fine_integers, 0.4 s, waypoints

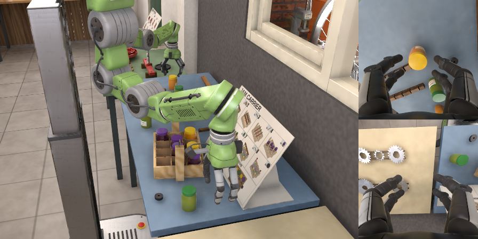R 296 -568 241, 0 0 -100, 0 100 0, 66, tips 18 -41 147, 18 41 147, -18 41 147, -18 -41 147. L 433 615 100, 0 0 -100, 87 -49 0, 64, tips 18 40 146, 18 -40 146, -18 -40 146, -18 40 147. Base. Camera 31 -1246 841, 20 85 -48, 97 -23 -1
29621,-56813,24057,-7,31392,10,6604,1842,-4118,14662,1842,4086,14690,-1842,4086,14690,-1842,-4082,14692,43291,61467,9991,27126,15814,-22,6376,1849,3954,14645,1842,-4022,14627,-1842,-3981,14647,-1842,3965,14652,0,0,0

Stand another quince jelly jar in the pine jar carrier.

29633,-56781,24072,-8,31400,26,6597,1842,-4084,14709,1842,4106,14702,-1842,4107,14702,-1842,-4102,14703,43225,61506,7601,27129,15815,-18,2723,1848,2006,14653,1842,-2040,14636,-1842,-1994,14655,-1842,1977,14660,15,-6,0
